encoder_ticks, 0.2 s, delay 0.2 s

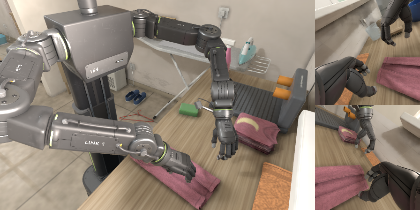R joints 91 36 -111 92 83 -30 19, 570 -68 121, -4 10 -99, 73 69 4, 34, tips 13 16 105, 18 62 106, 3 63 106, -10 63 102, -23 64 92. L joints 83 35 -99 84 75 -37 24, 611 84 121, -2 -11 -99, -83 56 -4, 37, tips 13 -15 104, 18 -65 105, 3 -66 105, -10 -64 102, -23 -66 92. Torso joints 825. Base. Camera 769 -354 647, -56 55 -62, 70 71 0
3080,2459,781,3093,2997,1711,2260,34,13,16,105,18,62,106,3,63,106,-10,63,102,-23,64,92,2990,2451,916,3009,2906,1629,2319,37,13,-15,104,18,-65,105,3,-66,105,-10,-64,102,-23,-66,92,825,0,0,2048

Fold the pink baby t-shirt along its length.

3027,2375,776,2973,2843,1734,2505,31,13,17,105,18,61,106,3,62,106,-10,62,102,-23,64,92,2941,2396,914,2974,2711,1624,2597,34,13,-18,104,18,-62,105,3,-65,105,-10,-62,102,-23,-64,92,826,0,0,2048
